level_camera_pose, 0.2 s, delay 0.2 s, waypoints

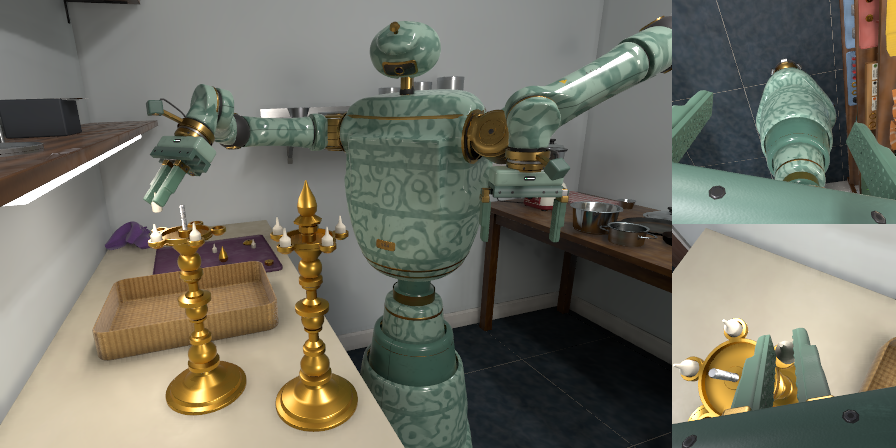R -318 152 707, -38 71 -59, -84 0 54, 16. L 324 239 710, 0 100 1, -99 0 11, 110. Base. Camera 523, -1 28 96, 100 3 0
R420538427462571441416500554016 L581560428500600501401500511110 B500500500

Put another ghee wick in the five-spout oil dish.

R421543424462570440416500553013 L581560428500600500401500511110
